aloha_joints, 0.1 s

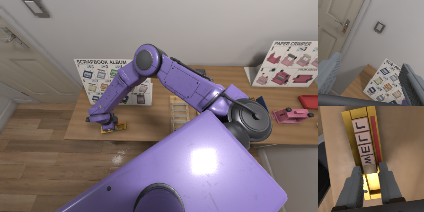R joints 96 -11 48 80 91 58 -2, 414 84 837, 1 0 -100, 93 -36 1, 27. L joints 170 0 -77 144 131 -119 92, 331 436 1260, 96 -27 -7, -23 -92 32, 94. Torso joints 835. Base. Head -33 64. Camera 102 -33 1529, 36 -24 -90, -54 -84 0
[2.960, 0.004, -1.350, 2.511, 2.295, -2.078, 1.610, 1.00, 1.668, -0.198, 0.834, 1.389, 1.585, 1.005, -0.027, 0.29, 0.835, 0.000, 0.000, 0.000, -0.576, 1.122]

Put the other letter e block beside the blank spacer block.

[2.961, 0.002, -1.350, 2.513, 2.295, -2.079, 1.610, 1.00, 1.759, -0.126, 0.851, 1.539, 1.550, 0.966, 0.083, 0.29, 0.835, 0.000, 0.000, 0.000, -0.573, 1.121]
